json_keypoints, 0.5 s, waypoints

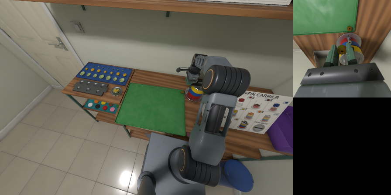R 598 5 194, 1 0 -100, 98 19 1, 24. Base. Head 14 55. Camera 9 184 744, 55 14 -82, 25 -97 0
{"arm": {"points": [597.5, 5.2, 313.9, 576.8, 0.9, 193.8, 620.2, 9.4, 194.1]}, "base": [0.0, 0.0, 0.000], "head": [0.253, 0.968]}

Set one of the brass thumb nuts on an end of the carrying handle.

{"arm": {"points": [645.8, -149.7, 340.8, 639.3, -157.3, 220.8, 654.9, -144.4, 220.9]}}
